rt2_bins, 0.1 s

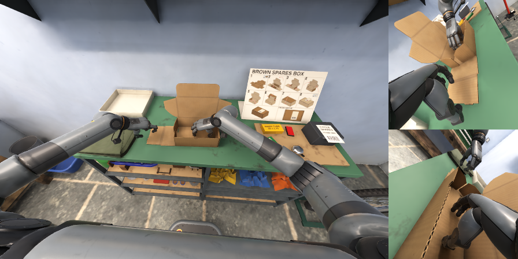R 584 -9 20, 19 0 -98, 10 99 2, 64, tips 16 7 123, 27 88 124, 6 86 124, -16 86 121. L 546 290 51, 21 -3 -98, -52 84 -14, 33, tips 17 -11 116, 27 -77 110, 6 -44 75, -13 -40 67. Base. Head 4 50. Camera 121 4 608, 64 5 -76, 7 -100 0

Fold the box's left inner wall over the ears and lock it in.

0 128 128 128 128 128 128 77 128 128 128 128 128 128 128 128 128 128 128 128 128 127 119 128 128 128 185 128 129 134 127 132 127 128 128 127 128 128 126 128 128 128 128 128
